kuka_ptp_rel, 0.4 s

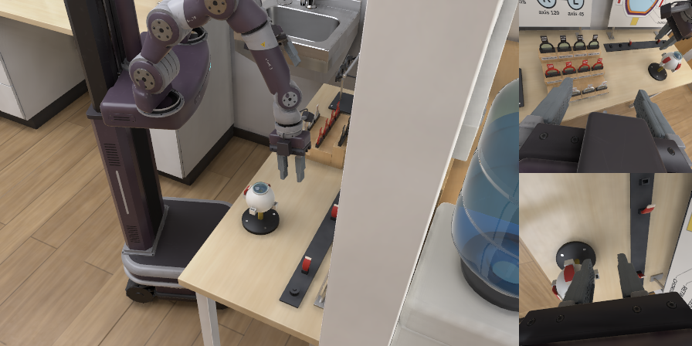R joints 14 26 21 107 -33 21 126, 434 -328 144, 11 -22 -97, 93 -32 18, 36. L joints 3 -3 40 131 -60 -51 19, 383 52 243, 53 -65 -54, -73 -68 11, 94. Torso joints 696. Base. Camera 455 -1317 1062, -8 73 -68, 99 10 -1

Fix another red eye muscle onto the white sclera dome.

R: PTP_REL {A1 0.29, A2 20.43, A3 -10.82, A4 -21.98, A5 18.04, A6 14.40, A7 -18.94}
